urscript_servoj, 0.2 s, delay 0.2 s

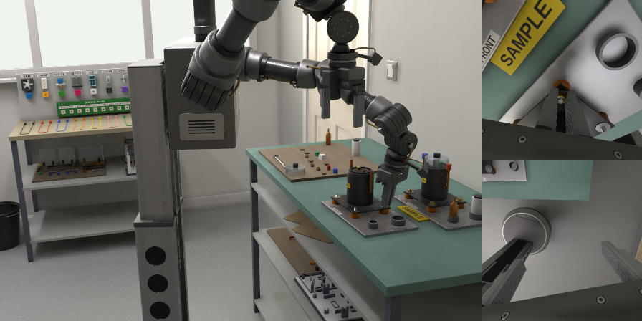R joints -29 139 49 131 -65 35 142, 389 -302 392, 0 0 -100, 50 -87 0, 110. L joints 86 -17 -138 40 -64 36 111, 585 43 48, -13 12 -98, -67 -74 0, 12. Torso joints 835. Base. Camera 199 -1598 666, -4 96 -28, 100 3 -3
servoj([-0.4975, 2.4278, 0.8570, 2.2856, -1.1365, 0.6192, 2.4722]) # right
rq_move(0) # right
servoj([1.5003, -0.3016, -2.4138, 0.6910, -1.1176, 0.6228, 1.9327]) # left
rq_move(227) # left
set_torso([0.835])
set_base([0.000, 0.000, 0.0000])

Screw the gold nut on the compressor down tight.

servoj([-0.4989, 2.4278, 0.8566, 2.2856, -1.1360, 0.6179, 2.4723]) # right
servoj([1.4730, -0.3046, -2.3658, 0.6253, -1.1812, 0.6003, 1.9008]) # left
rq_move(194) # left
set_base([0.000, 0.000, 0.0003])
